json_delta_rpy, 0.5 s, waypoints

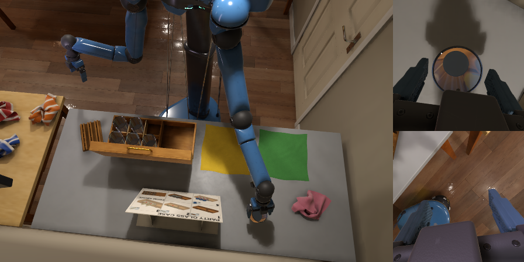R 325 -550 1001, 24 -6 -97, -24 -97 0, 93. L 542 666 911, 29 21 -93, 58 -81 0, 94. Base. Camera 797 452 2255, -35 -18 -92, -46 89 0

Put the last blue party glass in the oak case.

{"left": {"position": {"x": 5.6, "y": 2.4, "z": -15.1}, "rotation": {"roll": 0.1, "pitch": -0.1, "yaw": -0.1}}, "base": {"forward": 0.0, "left": 0.1, "turn_left": 0.0}}
